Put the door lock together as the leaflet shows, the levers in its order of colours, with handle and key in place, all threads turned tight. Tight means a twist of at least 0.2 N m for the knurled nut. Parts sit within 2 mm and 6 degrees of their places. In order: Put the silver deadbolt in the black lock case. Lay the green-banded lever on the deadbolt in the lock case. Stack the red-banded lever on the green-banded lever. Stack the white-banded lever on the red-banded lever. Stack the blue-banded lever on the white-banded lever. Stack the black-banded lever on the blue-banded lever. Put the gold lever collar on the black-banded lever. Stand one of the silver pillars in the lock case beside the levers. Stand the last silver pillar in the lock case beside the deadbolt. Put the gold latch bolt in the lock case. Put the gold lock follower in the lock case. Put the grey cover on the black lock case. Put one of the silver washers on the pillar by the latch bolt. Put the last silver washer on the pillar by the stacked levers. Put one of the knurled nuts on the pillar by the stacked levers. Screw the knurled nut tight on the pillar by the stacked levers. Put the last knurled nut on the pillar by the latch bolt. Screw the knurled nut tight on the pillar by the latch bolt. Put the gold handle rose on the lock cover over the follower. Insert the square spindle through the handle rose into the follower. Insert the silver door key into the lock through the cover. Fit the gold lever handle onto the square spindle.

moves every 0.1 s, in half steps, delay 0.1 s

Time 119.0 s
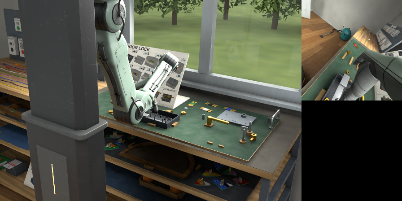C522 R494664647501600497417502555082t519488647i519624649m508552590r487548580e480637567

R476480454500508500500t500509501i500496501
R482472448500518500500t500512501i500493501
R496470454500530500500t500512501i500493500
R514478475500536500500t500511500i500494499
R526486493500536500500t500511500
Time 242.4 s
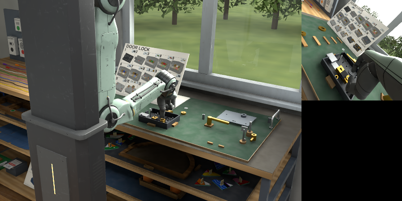C522 R517669632500600508519492598005t523539628i524574630m508552588r487549579e459628533

hold
hold
Rt500499502i500501503
Rt500491510i498511512
Rt500473520i496530520
Rt498457518i496543515
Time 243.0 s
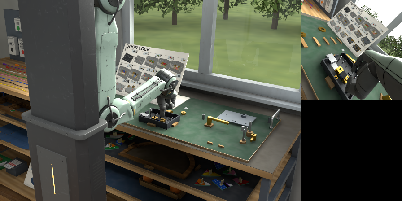C522 R517669632500600508519492598014t523534635i522581639m508552589r487549579e459628534

Rt499463510i498536505
Rt497472501
Rt498471496i501507498
Rt498465492
Rt499461490
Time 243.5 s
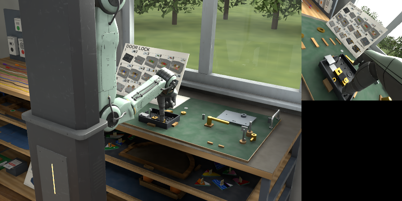C522 R518668633500600509519491598057t520512652i520623649m508552589r487549579e460628534

Rt500457488
R495508487t501455486
R502496487t501481496i499496501
R514476488496502502500t502491497i500493501
R540458504498506501500t501519502i500490501
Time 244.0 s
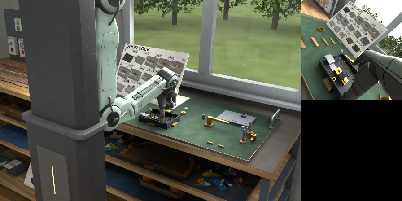C522 R519667633500600508519492598083t519484646i520621650m508552589r487549579e460628535

R566462518496510500500t500517502i500492500
R585472528496512500500t500513500
R594482530496514500500t500511500i500495499
R599488525496514500500t500510500i500492499
R598496523496514500500t500509500i500491499
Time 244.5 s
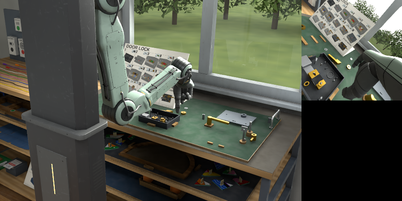C522 R539659638500600505529495595051t520510649i520608650m508552589r487549579e473627547

R594504525495514498500t500510500i500490500
R589512523496514497500t500510500i500490500
R578520520497512499500t500509500i500489500
R563524517497510499500t500509500i500489500
R547528512499508498500t500509500i500489500
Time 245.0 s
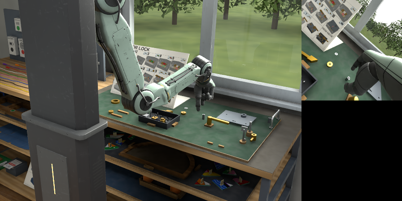C522 R563662644499600501541500591029t519524649i520592650m508552589r487549579e489622559

R528532506t500508500i501489500
R513526504499502498500t500502499i500496499
R504512503t500498500i499500500
Rt500501500i500499500
Ri500498500
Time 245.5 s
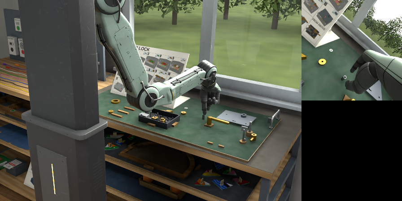C522 R569668645499600500544500590018t519530648i520583650m508552589r487549579e494620563

Rt501511498i501490498m500500497r500500497
Rt500501500i500499500m500500501r500499500
Rt500502500i500499500m500500501
Rt501507499i501494499m500500499r500500499
Rt500498500i500502500m500501501r500500501
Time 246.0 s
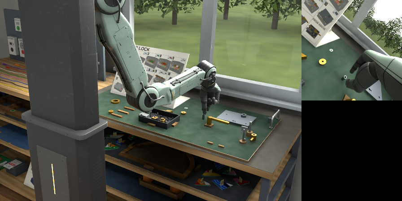C522 R569668645500600500544500590011t520535648i521579649m508552589r487548579e494620562

Rt500505499i500496499m500500499r500500499
Rt499494501i499504501m500500502r500500502
hold
Rt500494501i500504501
Rt500496501i500503501
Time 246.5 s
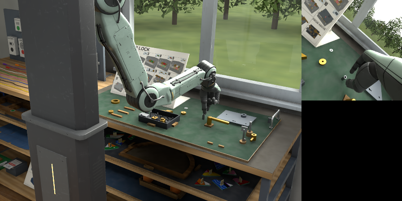C522 R569668645500600500544500590011t519535648i520578650m508552590r487548580e494620562

Rt500497500
hold
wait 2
R498502501
R491512505
R485524506
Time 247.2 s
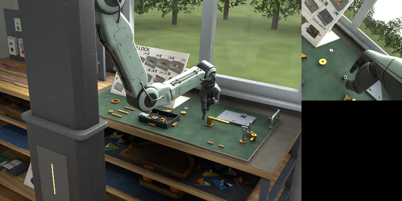C522 R569668645500600500544500590016t519531648i521581650m508552590r487548580e494620562

R488528504
R496526500
R499516498
hold
R500500500
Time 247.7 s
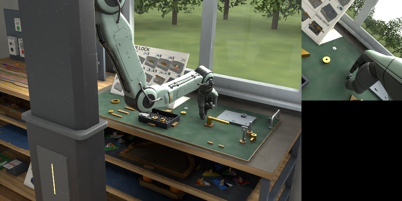C522 R567674646500600500544500590016t519531648i521581650m508552590r487548580e492621562

hold
Rt500502500i500497500
Rt500505500i500494500
Ri500494500
Rt500504500i500494500
Rt500503500i501494500
Rt500503500i501494500
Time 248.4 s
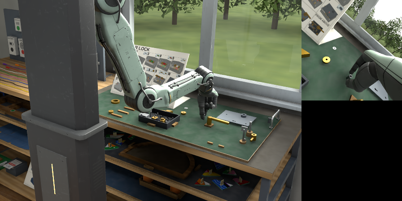C522 R567674646500600500544500590008t519536648i521574651m508552590r487548580e492621562

Rt500504500i501494500
Rt500504500i501494500
Rt500504500i501494500
Rt500501500i500496499
Rt501506498i501492497m500500498r500500498
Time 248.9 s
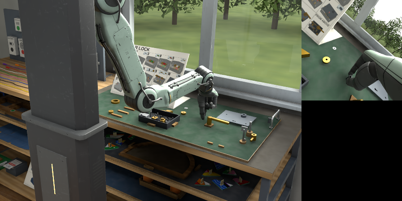C522 R567674646500600500544500590001t519540649i522567652m508552590r487548580e492621562

Rt501511496i502488494m500499496r500500496
R500500500t502516495
R500494500t502519495i502489496m500500496r500500496
R500488500t502517496i502486496m500500496r500500497
R500486500t502514497m500500496r500500497
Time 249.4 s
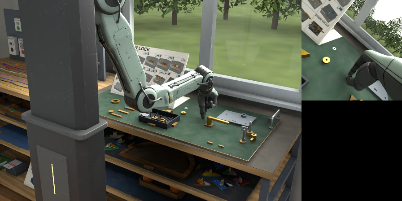C522 R567673646500600500544500590000t519542648i522567651m508552585r487548575e492621562

R500484500i503482494m500500496r500500497
R500480500
R500478500t503514496m500500496r500501497
R500486500
R500494500i502484495m500501497r500501497
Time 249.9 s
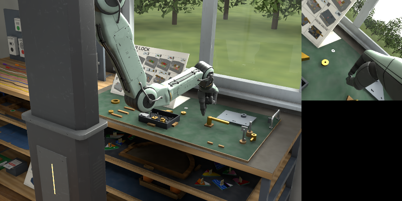C522 R567668646500600500544500590000t519541649i522565651m508552579r487549571e492621562

hold
Rm500501498r500501498
R497498499
R486482494502494499500
R469466484502490499500i503485495m500501499r500501499
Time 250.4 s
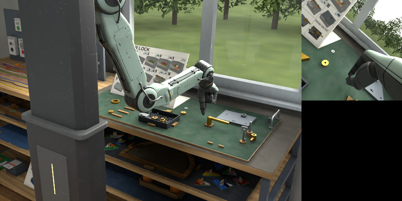C522 R567668646500600500544500590000t519541649i522565651m508553576r487550568e492621562

R450464474502484499500
R432472465503476501500
R420480459503472501500
R414486457503470501500
R414492457504468503500
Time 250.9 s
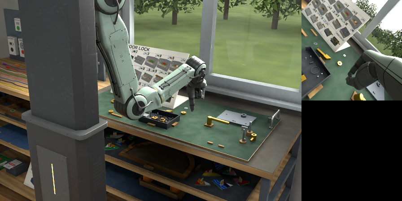C522 R549659637501600503524497597000t519541649i523565651m508554575r487551567e483625554

R414498457504470503500t504515496
R421502460504474503500
R430504465502476504500
R440506471502480504500
R450508474501486502500
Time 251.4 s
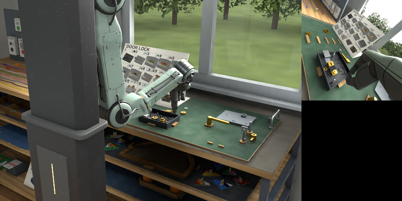C522 R528659627499600507499493600000t519541649i523565651m508554575r487551567e469628543

R460510480501490502500
R470508486501494502500
R485506492
hold
Rt504515496
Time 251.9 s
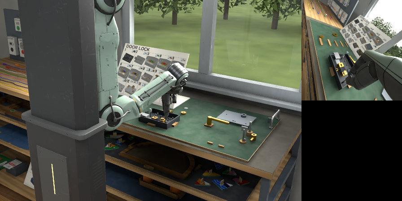C522 R520661622498600508493492599000t519541649i523565651m508554575r487551567e462628537

hold
hold
R500500500499500498500
R501502502498500496500
R501506502
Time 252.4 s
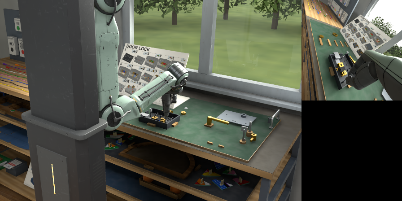C522 R520661623499600507493493600000t520540649i523565651m508554575r487551567e463628538

R500508500
R500510500
R500512500
R498516501
R498522501t504516495i501486495
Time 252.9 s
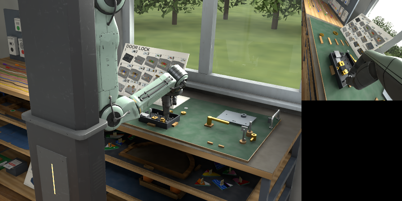C522 R520664623499600506493493600000t520540649i523565651m508554575r487551567e462628537

R500524500
R500520500
R499514498
R500504500
hold
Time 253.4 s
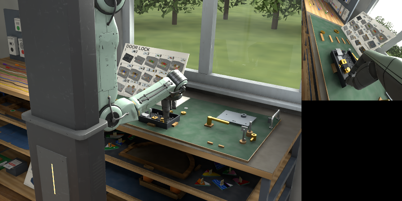C522 R520669623499600507493493600000t521541649i522566651m508554575r487551567e461628536

hold
R500500500t501508498i501492498
Rt500499500i500499500
Ri500501500
Rt500499500
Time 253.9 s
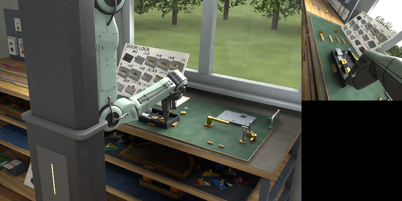C522 R520668623500600507493493600002t521539649i522566651m508554575r487551567e461628536

Ri500501500
Rt501500500i500503500
Rt501496500i499509500m500500501r500500501
Rt500494499i498518499m500499506r500498506
Rt499494499m500499507
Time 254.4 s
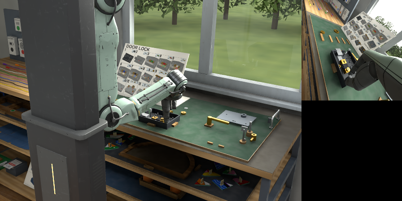C522 R520668623500600507493493600006t522537649i522569652m508554576r487551568e461628536

Rt498496499i500504499r500499506
Rt498501500i500496500m500497505r500499507
Rt499503500m500498505r500499506
Rt500504500i500497500
Rt500504500m500500503r500500502
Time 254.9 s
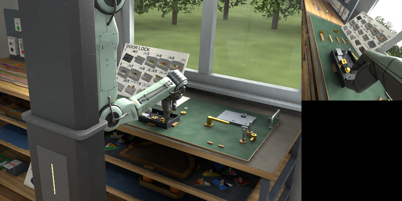C522 R520668623500600507493493600010t520534649i521576650m508550586r487548578e461628536

Rm500501502
hold
R500496500m500501502
R500490500m499501502
R500482500
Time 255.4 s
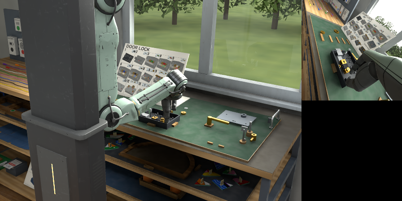C522 R520668623499600507493493600007t520537649i521575650m508551589r487549580e461628536

R500478500
R500482500
hold
R501498502
hold
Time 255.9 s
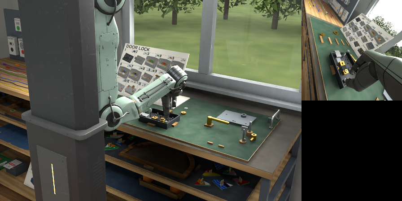C522 R520664623500600507493493600008t520537649i521575650m508552590r487549580e462628537

hold
R524496503500502500500t500497500i500503500
R550492505499504498500
R570492509499506498500t500497500
R583494511499508498500i499502500
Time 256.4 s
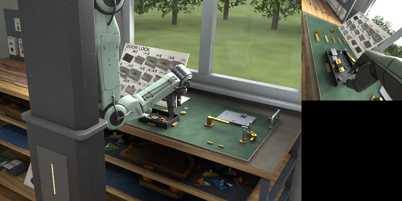C522 R527663624500600506495494600011t520535649i521578650m507552590r487549580e465628540

R590494512499508498500
R592494513499510498500
R594496512498512496500
R594498512498512496500
R597498513498512496500
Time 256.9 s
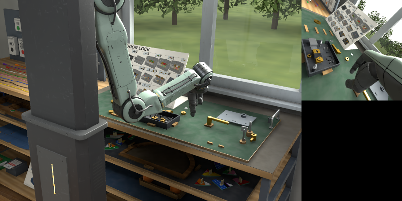C522 R550662627502600505503495600012t520534649i520579650m507552590r487549580e482626549

R597498513498512496500
R595498513498514496500
R595498513498514496500
R594500512497512495500
R594500512499512494500
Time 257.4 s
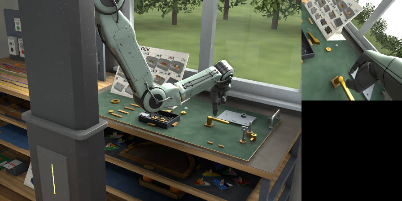C522 R579662630504600503516497599012t520534649i520579650m507552590r487549580e500619558

R588502513500512496500
R581502512498512496500
R573502509498510496500
R561500509500508496500
R535500507500506496500
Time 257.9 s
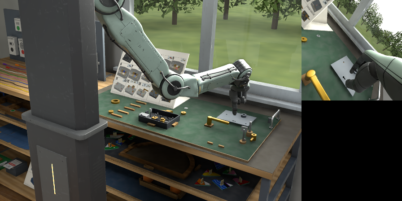C522 R602662633506600500526498597012t520534649i520579650m507552590r487549580e517609564

R510500502
hold
hold
hold
hold
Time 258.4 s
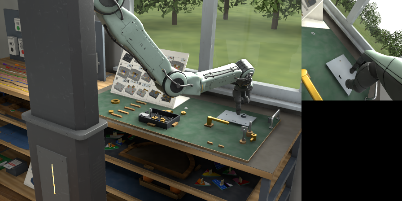C522 R605662633508600500527498596012t520534649i520579650m507552590r487549580e520606565

R499502503
hold
hold
hold
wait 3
R500498500e502510499
